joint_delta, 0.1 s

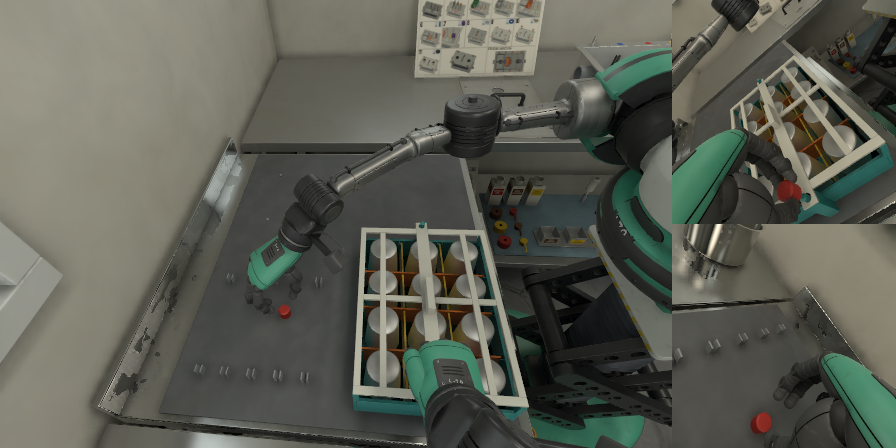R joints 98 -2 -83 43 72 -56 17, 701 89 63, 0 0 -100, 87 50 0, 31, tips 15 24 124, 24 70 125, 6 69 125, -10 40 66, -22 39 60. L joints 97 77 -72 107 124 -83 -58, 440 259 145, 0 0 -100, 0 100 0, 13, tips 15 -33 124, 24 -60 125, 6 -61 125, -10 -43 56, -22 -42 51. Torso joints 176. Base. Camera 533 398 624, 11 -66 -74, -99 -9 -7

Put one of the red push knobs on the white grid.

R500500500500500500501500t500500500r500500500l500500500 L500500500500500500501487t501489497i499505498m500507497r500500500l500500500 B500500500
